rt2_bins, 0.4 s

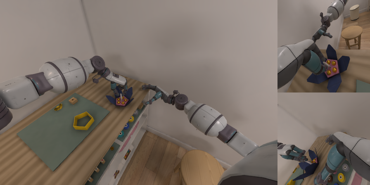R 701 -311 875, 30 94 -18, 95 -32 -6, 119, tips 21 -27 144, 30 143 145, 6 144 146. L 753 -152 906, 0 0 -100, 24 97 0, 7, tips 21 -38 153, 24 -76 155, 9 -55 93. Base. Head -24 44. Camera 182 -33 1465, 66 -29 -70, -41 -91 0

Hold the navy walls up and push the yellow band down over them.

0 128 128 128 128 128 128 0 128 128 128 128 128 128 128 128 128 128 128 124 128 128 128 255 128 126 129 129 130 129 129 128 129 128 128 128 128 128
